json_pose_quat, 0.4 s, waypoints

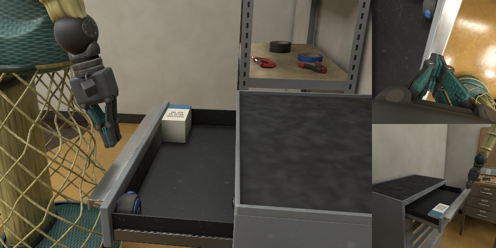R 508 -589 990, 26 -5 -96, -97 0 -26, 0. Camera 769 -1289 1308, -13 92 -37, 99 14 0
{"arm": {"position": [0.508, -0.589, 0.990], "rotation": [0.076, -0.700, 0.702, -0.109], "gripper": 0.000}}

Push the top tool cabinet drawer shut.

{"arm": {"position": [0.474, -0.553, 0.968], "rotation": [0.117, -0.697, 0.696, -0.126]}}
